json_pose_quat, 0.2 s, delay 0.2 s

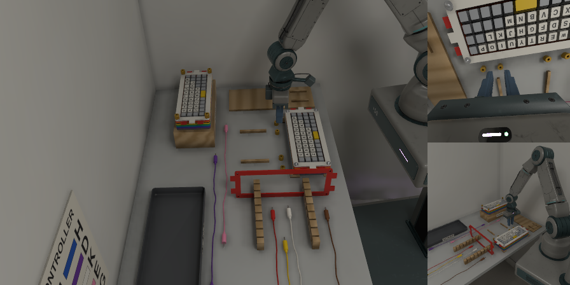R 457 -131 73, 0 0 -100, 22 98 0, 22. Base. Camera 739 930 980, -4 -73 -68, -99 12 -7
{"arm": {"position": [0.457, -0.131, 0.073], "rotation": [0.000, 0.111, 0.994, -0.002], "gripper": 0.022}, "base": [0.000, 0.000, 0.000]}

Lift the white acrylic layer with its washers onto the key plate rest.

{"arm": {"position": [0.409, -0.167, 0.086], "rotation": [-0.001, 0.485, 0.874, -0.002]}}
